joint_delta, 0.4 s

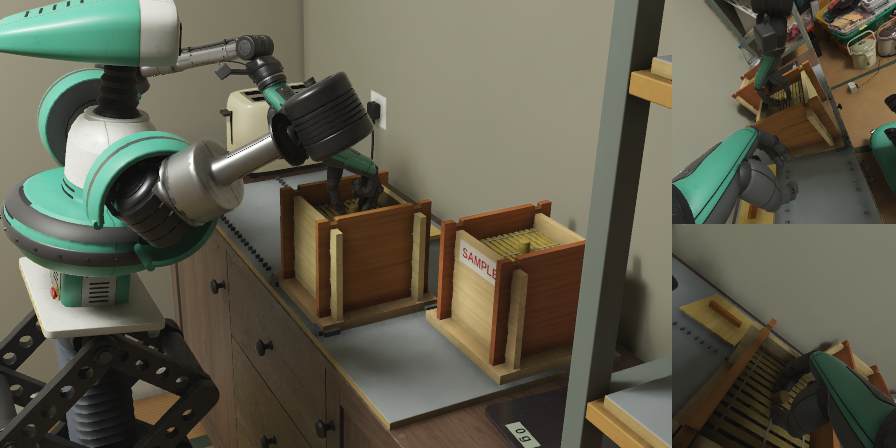R joints -41 142 62 128 74 -68 94, 450 -61 192, 2 1 -100, 100 -1 2, 27, tips 15 25 124, 24 67 125, 6 68 125, -10 41 61, -22 40 55. L joints 96 71 -70 123 109 -69 -16, 414 152 228, -1 0 -100, -37 93 0, 27, tips 15 -26 125, 24 -67 126, 6 -68 125, -10 -40 66, -21 -39 59. Torso joints 215. Base. Camera -234 -1419 842, 39 82 -41, 90 -43 0

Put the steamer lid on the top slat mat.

R537407530512561503354499t500500500i500501500m500500500r500498504l501498503 L502464479457424523586506t500503500i500497500m500498500r500500500l500500500 B500500500
